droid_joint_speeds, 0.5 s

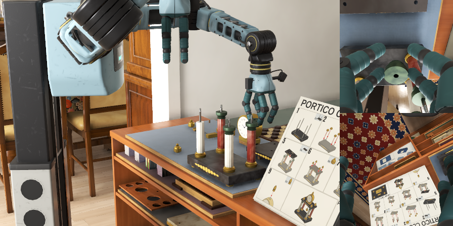R joints 127 73 -83 137 130 -109 -19, 269 -232 424, 0 0 -100, 0 100 0, 112, tips 19 -66 131, 19 66 131, -19 66 131, -19 -66 131. L joints 92 34 -104 90 -89 77 -6, 509 136 173, 1 0 -100, 47 -88 1, 26, tips 18 21 131, 19 -21 131, -19 -23 132, -19 22 132. Torso joints 753. Base. Camera 276 -1463 603, -2 97 -25, 100 1 -2

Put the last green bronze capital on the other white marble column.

[0.00, 0.00, 0.00, 0.00, 0.00, 0.00, 0.00, 0.00, 0.000, 0.000, 0.000, 0.000, 0.000, 0.000, 0.000, 0.000, 0.000, 0.000, 0.000, 0.000, 0.20, 0.57, 0.06, 0.93, 0.03, 0.18, 0.39, 0.77, 0.000, 0.000, 0.000, 0.000, 0.000, 0.000, 0.000, 0.005, -0.001, 0.000, -0.005, -0.001, 0.000, 0.000, 0.000, 0.000]
